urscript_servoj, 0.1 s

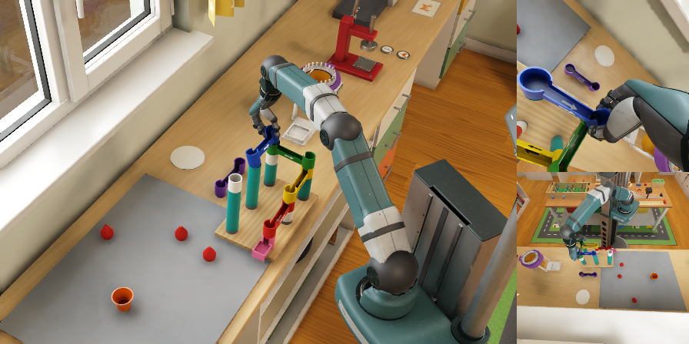R joints 94 51 53 67 -28, 15 -640 223, -26 41 -87, 32 -82 -48, 31, tips 15 21 124, 22 67 125, 3 67 125. Torso joints 582. Base. Camera 854 676 1573, -37 -61 -70, -88 48 5
servoj([1.6367, 0.8865, 0.9295, 1.1617, -0.4890])
rq_move(173)
set_thumb([0.015, 0.021, 0.124])
set_index([0.022, 0.067, 0.125])
set_middle([0.003, 0.067, 0.125])
set_torso([0.582])
set_base([0.000, 0.000, 0.0000])

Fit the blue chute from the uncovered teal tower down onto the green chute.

servoj([1.6363, 0.8834, 0.9477, 1.1386, -0.5064])
rq_move(212)
set_thumb([0.016, 0.040, 0.120])
set_index([0.020, 0.055, 0.121])
set_middle([0.005, 0.057, 0.121])
set_base([0.000, 0.000, 0.0003])
